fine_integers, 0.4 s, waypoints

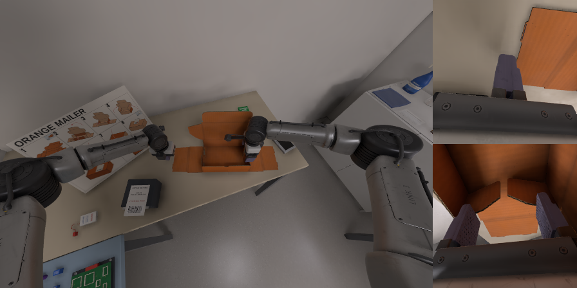R 507 -204 80, 0 0 -100, 99 -11 0, 80. L 561 176 40, 0 0 -100, -18 -98 0, 0. Base. Head -9 60. Camera 226 -11 680, 49 -8 -87, -16 -99 0
50744,-20441,7962,-23434,-20888,-44,7964,56136,17553,4016,31276,-2778,5,0,0,0,0,-1577,10489

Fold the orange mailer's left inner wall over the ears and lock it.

50407,-20487,6781,-23368,-20816,171,8045,56035,17623,3149,31322,-2170,23,0,-14,-4,2,-1580,10490
